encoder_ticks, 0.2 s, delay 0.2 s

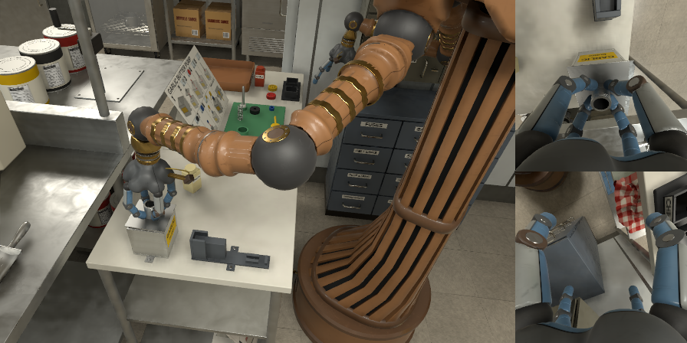R joints -73 -48 77 122 47 -96 58, 459 -487 99, 10 0 -100, 73 -68 7, 195, tips 0 -110 179, 109 0 179, 0 109 179, -109 0 179. L joints 89 80 -107 99 71 -75 -9, 539 654 142, 3 10 -99, -91 41 1, 27, tips 0 21 178, 22 0 178, 0 -26 178, -25 0 179. Torso joints 448. Base. Camera -80 1126 926, 39 -65 -65, -84 -54 4
1212,1497,2928,3431,2583,952,2711,195,0,-110,179,109,0,179,0,109,179,-109,0,179,3055,2959,835,3173,2856,1197,1941,27,0,21,178,22,0,178,0,-26,178,-25,0,179,448,0,0,2048

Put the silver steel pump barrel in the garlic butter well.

1213,1497,2928,3430,2584,952,2710,195,0,-110,179,109,0,179,0,109,179,-109,0,179,3052,2952,844,3153,2890,1189,1914,12,-1,-5,162,-14,-1,153,-2,13,152,14,-1,152,448,0,0,2048
